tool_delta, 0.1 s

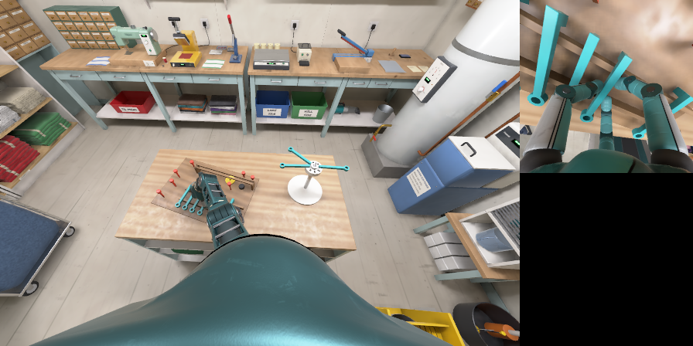R -285 849 415, 0 100 1, 94 0 -33, 22, tips 0 -14 152, 19 11 152, -19 11 152. Base. Head 3 55. Camera 1682, 0 82 58, 100 0 0

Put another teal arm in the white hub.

R500500496500500500485t500505497i498498500m503498499 B500500500 E501500
